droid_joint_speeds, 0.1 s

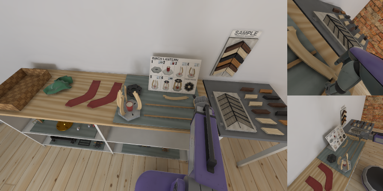R joints 13 77 42 -33 -63 72, 587 -208 47, -2 6 -100, 29 -96 -6, 32, tips 15 13 122, 15 82 123, 7 36 87, -8 31 78, -18 32 70. Torso joints 695. Base. Head 7 49. Camera 34 180 852, 66 8 -75, 12 -99 0

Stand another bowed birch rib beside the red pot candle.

[-0.06, -0.02, -0.017, -0.17, 0.01, 0.23, 0.70, 0.000, 0.000, 0.000, 0.000, 0.000, 0.000, 0.000, 0.000, 0.000, 0.000, 0.000, 0.000, 0.000, 0.000, 0.000, 0.000, 0.000, 0.000, 0.00, 0.00, 0.00]
